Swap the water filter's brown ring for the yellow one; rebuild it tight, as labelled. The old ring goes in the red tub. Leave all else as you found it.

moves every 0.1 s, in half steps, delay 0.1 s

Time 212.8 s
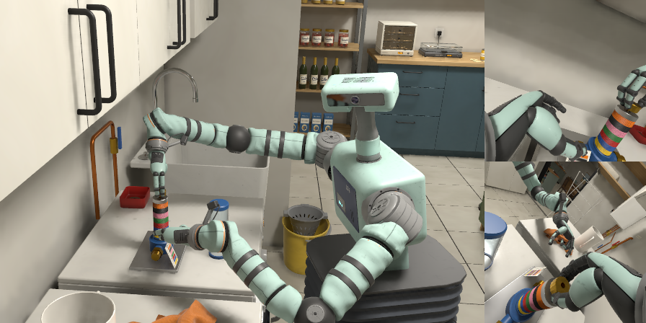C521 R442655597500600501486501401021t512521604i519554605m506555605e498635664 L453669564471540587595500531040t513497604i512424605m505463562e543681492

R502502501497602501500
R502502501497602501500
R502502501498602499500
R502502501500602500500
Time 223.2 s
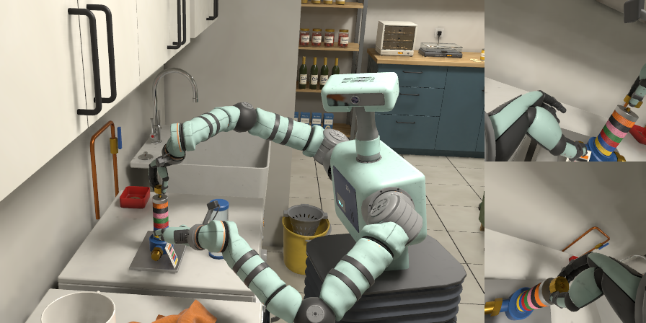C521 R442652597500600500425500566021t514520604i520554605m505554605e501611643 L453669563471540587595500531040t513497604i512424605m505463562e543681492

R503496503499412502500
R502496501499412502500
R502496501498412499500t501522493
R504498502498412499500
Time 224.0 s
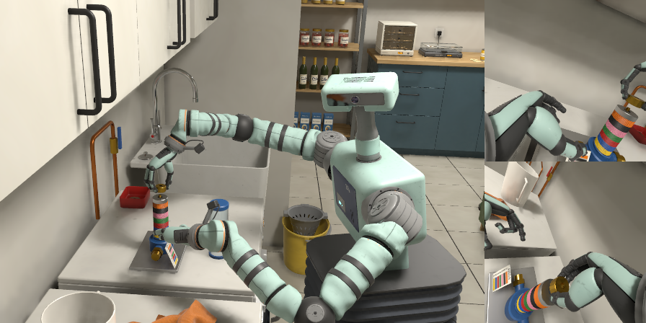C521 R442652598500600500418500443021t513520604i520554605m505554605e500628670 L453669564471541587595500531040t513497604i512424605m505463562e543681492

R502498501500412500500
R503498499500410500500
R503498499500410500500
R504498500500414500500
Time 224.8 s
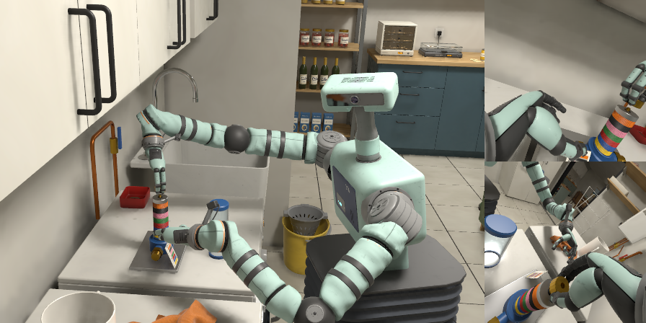C521 R442652597501600500526500403021t513520604i520554605m505554605e497630647 L453669564471540587595500531040t513497604i512424605m505463562e543681492

R506496502
hold
hold
Rt500522493
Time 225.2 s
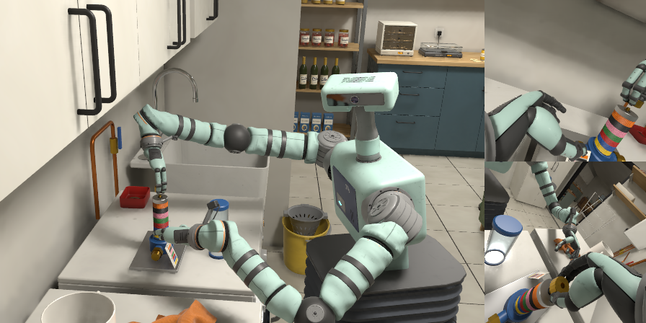C521 R442652597500600500528500404021t513520604i520554605m505554605e497629646 L453669564471541587595500531040t513497604i512424605m505463562e543681492

hold
hold
hold
R508496501
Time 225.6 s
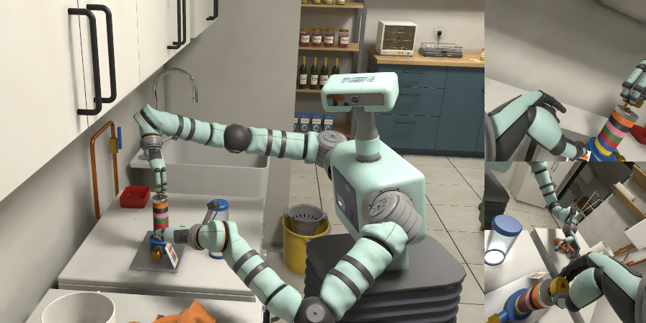C521 R442652597500600500527500404021t512520604i520554605m505554605e497629646 L453669564471540587595500531040t513497604i512424605m505463562e543681492

hold
hold
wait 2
R506498500
R506502500
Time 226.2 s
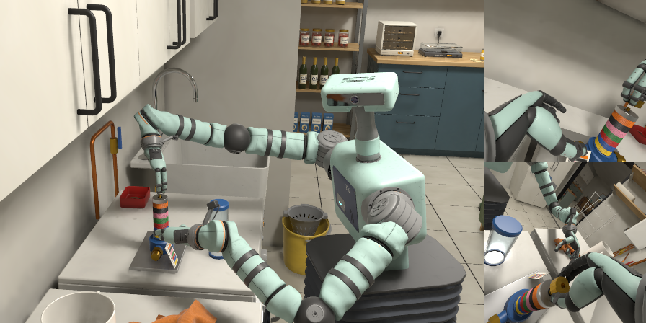C521 R442652597500600500527500404021t512521604i520554605m505554605e497630647 L453669564471540587595500531040t513497604i512424605m505463562e543681492

R506506500
R506510500t503522494
R506510502
R506508502
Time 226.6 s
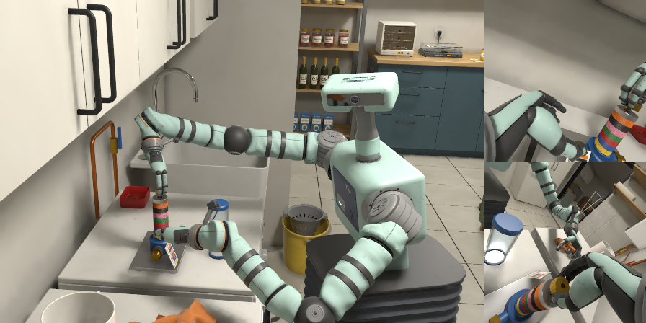C521 R443655597500600500527500404021t512520605i520554605m505554605e496632648 L453669564471540587595500531040t513497604i512424605m505463562e543681492

R504506502
hold
hold
hold
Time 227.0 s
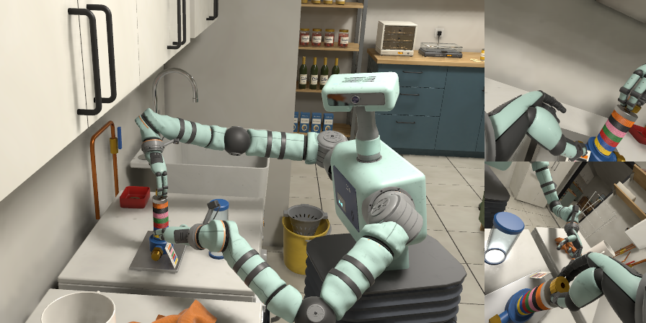C521 R443655597500600500527500404021t513520605i520554605m505554605e496632648 L453669564471540587595500531040t513497604i512424605m505463562e543681492

hold
R504504502
hold
R502502501
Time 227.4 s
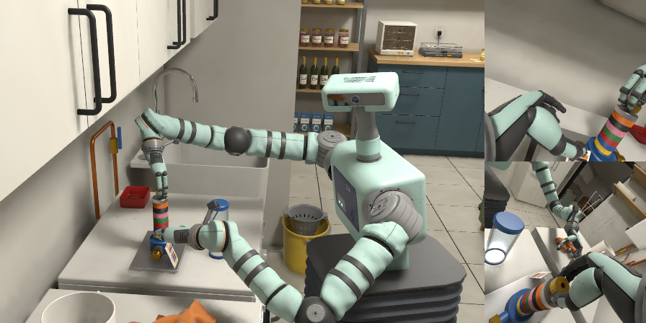C521 R443655597500600500527500404021t513520605i520554605m505554605e496632648 L453669564471540587595500531040t513497604i512424605m505463562e543681492

R501500503
R503500503
R506498502
hold
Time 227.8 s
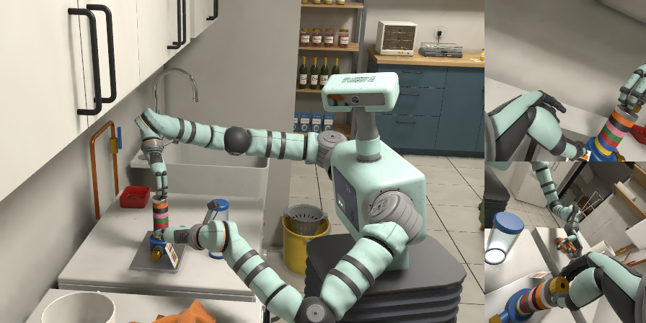C521 R443655597500600500527500404021t513520605i520554605m505554605e496632648 L453669564471540587595500531040t513497604i512424605m505463562e543681492

R506498502
R506494500
R505496498
R504498500
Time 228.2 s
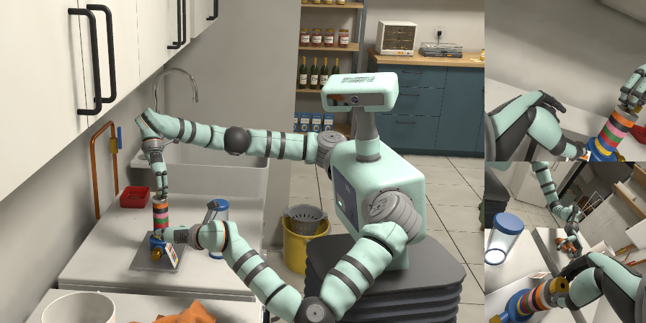C521 R443655597500600500527500404021t513520605i520554605m505554605e496632648 L453669564471541587595500531040t513497604i512424605m505463562e543681492

R504500502
R504502502
hold
R504502502
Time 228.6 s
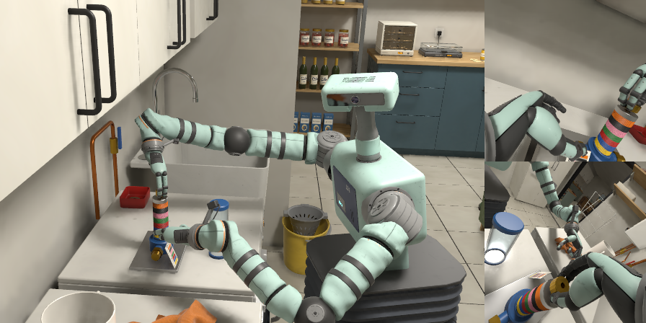C521 R443655597500600500527500404021t513520605i520554605m505554605e496632648 L453669564471540587595500531040t513497604i512424605m505463562e543681492

hold
R502500501
R500498500
R501498503
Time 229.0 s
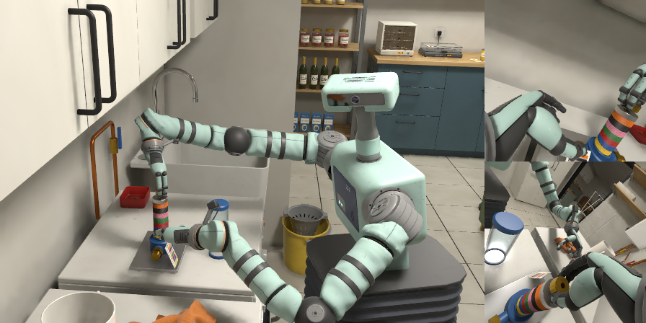C521 R442655597500600500527500404021t513520605i520554605m505554605e496632648 L453669564471540587595500531040t513497604i512424605m505463562e543681492

R502496505
hold
hold
R507494503t502523492i499490497
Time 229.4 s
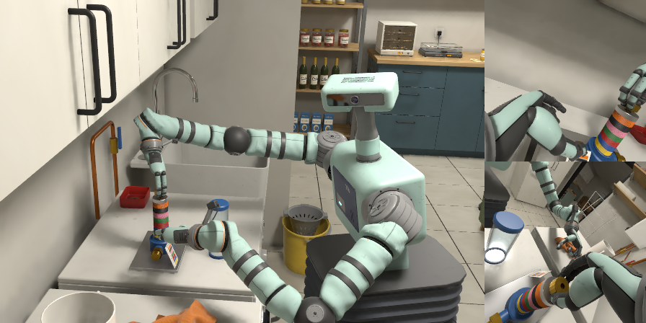C521 R442655597500600500527500404021t513520605i520554605m505554605e497631647 L453669564471541587595500531040t513497604i512424605m505463562e543681492

hold
R507498503
R506502502
R504502502
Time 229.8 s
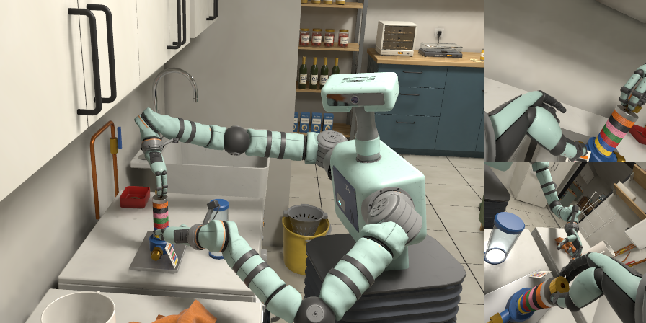C521 R442655598500600500527500404021t513521604i521554605m505554605e497632648 L453669564471540587595500531040t513497604i512424605m505463562e543681492

R504504502
R504504500
hold
R502502501
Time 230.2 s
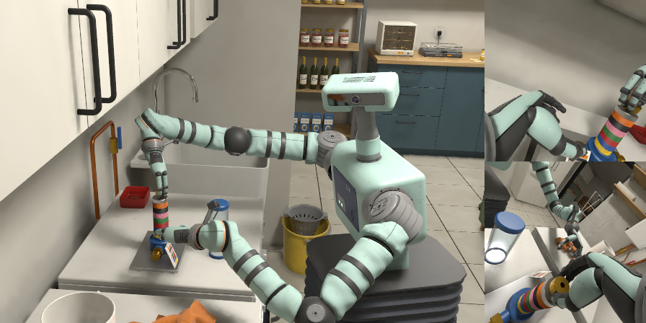C521 R442655598500600500527500404021t513520604i521554605m505554605e496632648 L453669564471540587595500531040t513497604i512424605m505463562e543681492

hold
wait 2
R504502502
hold
R504502502498500499500
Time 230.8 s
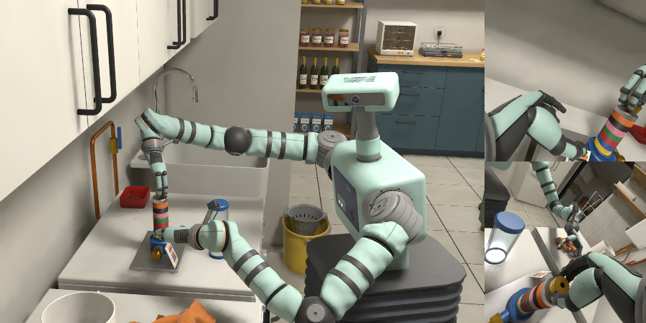C521 R442655598500600500527500404021t513520604i521554605m505554605e496632648 L453669564471540587595500531040t513497604i512424605m505463562e543681492

hold
R503502499
R504498500
R508498501
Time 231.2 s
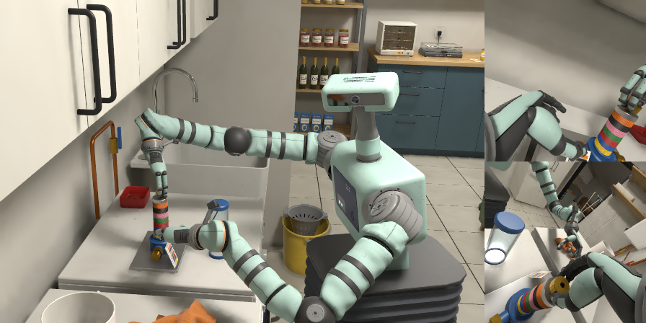C521 R442655598500600499527499404021t513520604i521554605m505554605e496632648 L453669564471540587595500531040t513497604i512424605m505463562e543681492

R507498499
R507496499
R510496498
R509496499
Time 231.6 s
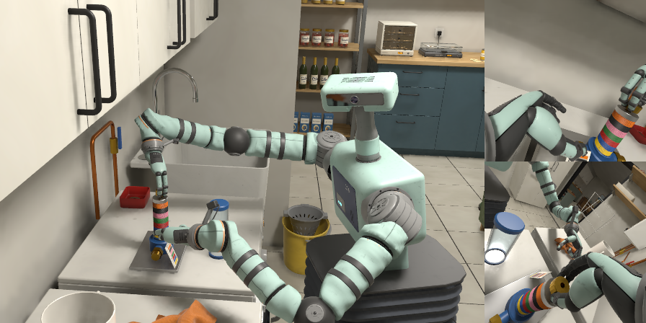C521 R443655597500600499527499404021t512520604i521554605m505554605e496633649 L453669564471541587595500531040t513497604i512424605m505463562e543681492

R507494499
R504496500
R504500500
R504502502
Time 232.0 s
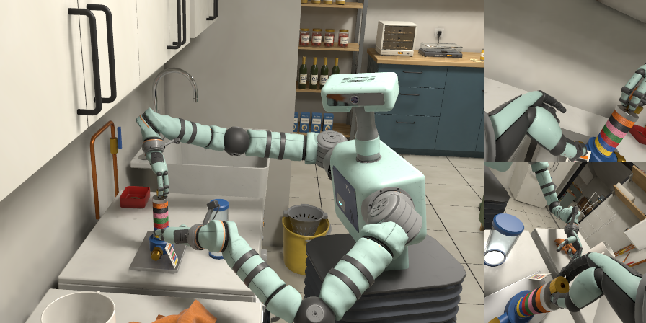C521 R443655597500600500527499404021t512520604i521554605m505554605e496633649 L453669564471540587595500531040t513497604i512424605m505463562e543681492

R504502502
R504502502
R501502503
R499500502
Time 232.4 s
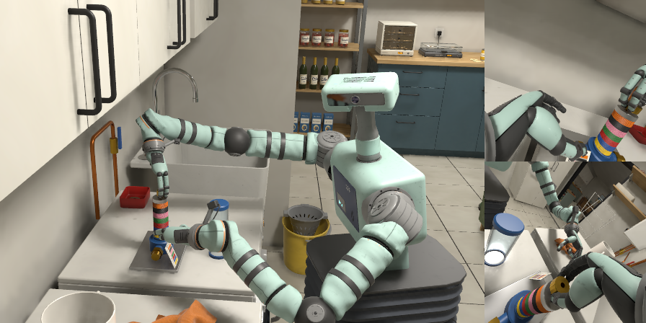C521 R443655597500600499527499404021t512521604i521554605m505554605e496633649 L453669564471540587595500531040t513497604i512424605m505463562e543681492

R500498500
hold
R502496501
R503496499
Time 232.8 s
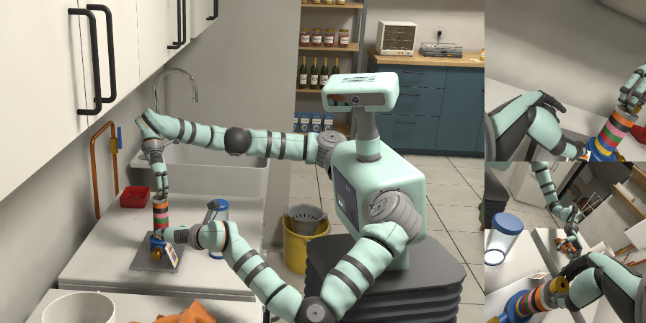C521 R443655597500600499527499404021t513521604i521554605m505554605e496632648 L453669564471540587595500531040t513497604i512424605m505463562e543681492

R503500499t503522494
R504500500
R506500500
R506502502
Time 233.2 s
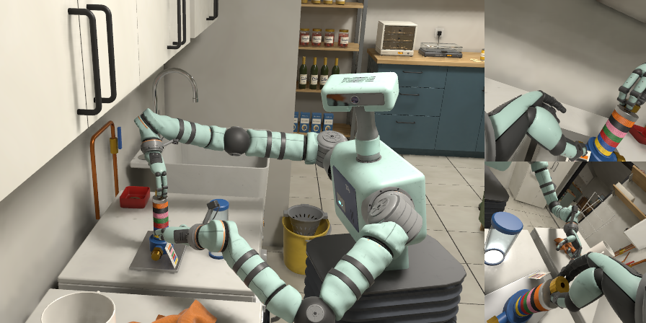C521 R443655596500600500527499404021t513520605i521554605m505554605e496632647 L453669564471540587595500531040t513497604i512424605m505463562e543681492

R504500502
R502498501
hold
R503496503
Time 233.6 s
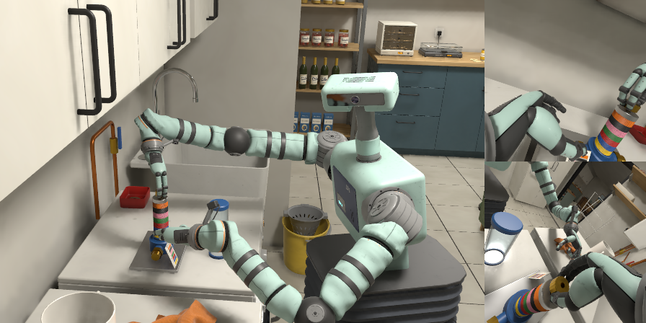C521 R442655596500600500527499404021t513520605i521554605m505554605e496632647 L453669564471540587595500531040t513497604i512424605m505463562e543681492

R500496504
R501498503
hold
R506500502
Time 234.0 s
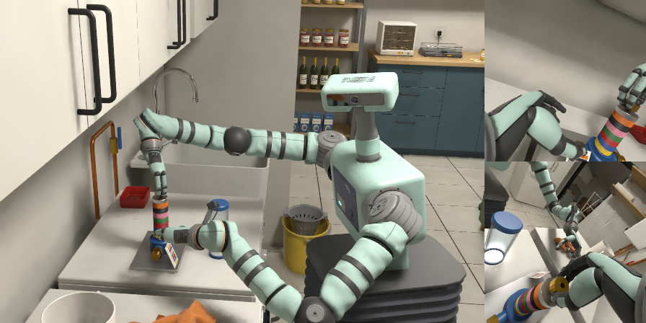C521 R442655597501600499527499404021t513520605i521554605m505554605e497631646 L453669564471540587595500531040t513497604i512424605m505463562e543681492

hold
R506502500
hold
R503498503
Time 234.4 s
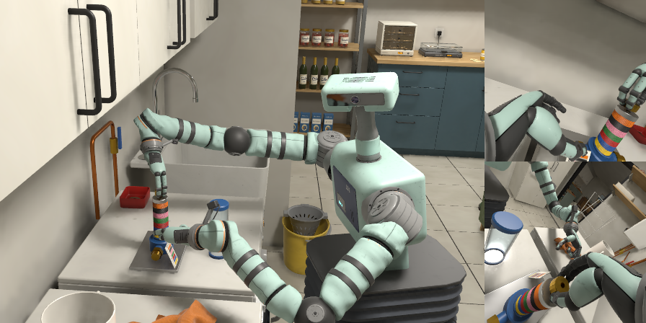C521 R442655597500600500527499404021t513520605i521554605m505554605e497632647 L453669564471540587595500531040t513497604i512424605m505463562e543681492

R502498505
hold
R505496504
hold
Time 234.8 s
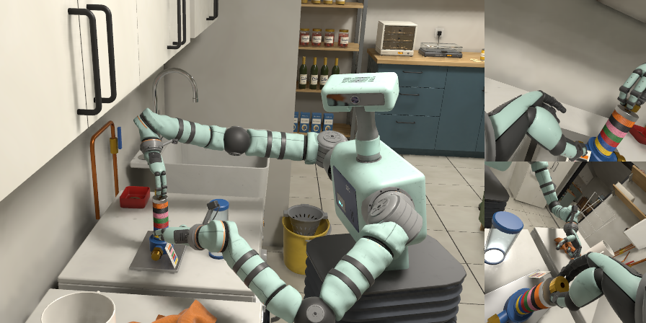C521 R442655597500600500527499404021t513521605i521554605m505554605e497631647 L453669564471540587595500531040t513497604i512424605m505463562e543681492

R505498504
R506498502
R506500500
R506502500
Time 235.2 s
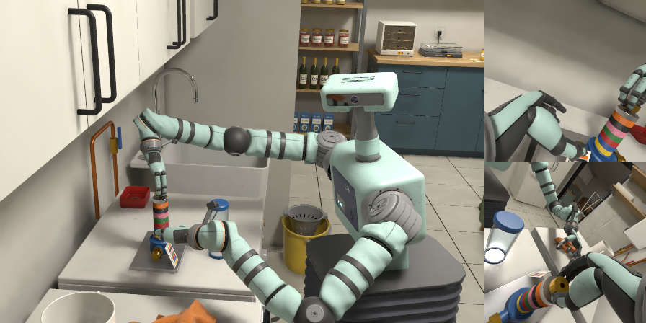C521 R442655598500600499527499404021t513520605i521554605m505554605e496632647 L453669564471540587595500531040t513497604i512424605m505463562e543681492

R506502500
R506504500
hold
R504504502
hold
